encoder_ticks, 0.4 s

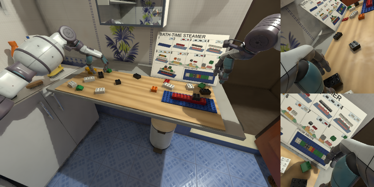R joints 149 54 -109 100 72 -65 57, 852 -298 102, 0 -1 -100, 99 -11 0, 58, tips 21 18 153, 34 97 155, 9 97 154. L joints 104 51 -45 69 94 -80 -44, 885 427 54, 3 -3 -100, -59 81 -4, 48, tips 21 -24 154, 34 -91 155, 9 -93 154. Torso joints 278. Base. Head 11 38. Camera 263 17 389, 77 16 -61, 20 -98 0
3740,2664,802,3181,2870,1314,2695,58,21,18,153,34,97,155,9,97,154,3233,2629,1535,2832,3113,1133,1552,48,21,-24,154,34,-91,155,9,-93,154,278,0,0,2048,2177,2478

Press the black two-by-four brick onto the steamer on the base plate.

3740,2664,802,3181,2870,1314,2695,59,21,17,153,34,97,155,9,97,154,3217,2619,1537,2816,3118,1135,1513,33,21,-31,154,34,-81,155,9,-86,155,278,0,0,2048,2177,2478
